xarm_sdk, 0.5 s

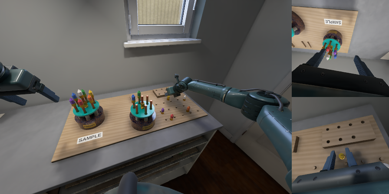R 708 -267 63, 64 15 -75, 24 -97 0, 31. L 428 306 285, 45 2 -89, -3 100 0, 90. Base. Head -8 36. Camera 116 -12 492, 80 -11 -59, -14 -99 0
right.set_servo_cartesian([707.9, -267.0, 63.2, 179.8, -41.3, 13.8])
right.set_gripper_position(242)
left.set_servo_cartesian([427.7, 306.3, 285.1, 179.7, 26.5, -178.5])
left.set_gripper_position(697)
base.move(0.0, 0.0, 0.0)
head.move(-7.9, 36.3)

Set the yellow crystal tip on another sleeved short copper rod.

right.set_servo_cartesian([707.7, -266.9, 47.2, 179.8, -41.3, 13.9])
left.set_servo_cartesian([427.8, 306.2, 285.1, 179.7, 26.5, -178.5])
base.move(0.1, 0.2, 0.0)
head.move(-8.0, 36.3)
